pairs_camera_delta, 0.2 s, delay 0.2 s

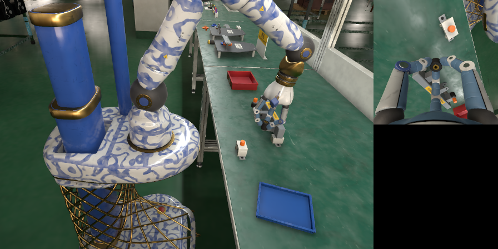R 264 -6 827, -20 81 56, -51 -57 64, 19, tips 0 -17 145, 16 9 145, -15 9 146. Base. Camera 1362, 4 -82 -57

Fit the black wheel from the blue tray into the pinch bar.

position x=-12 y=-58 z=+78 rotation rx=+0.6 ry=-2.1 rz=+2.9 grip=-15 thumb thumb_x=+0 thumb_y=+14 thumb_z=-7 index index_x=-18 index_y=-10 index_z=-11 middle middle_x=+18 middle_y=-10 middle_z=-11
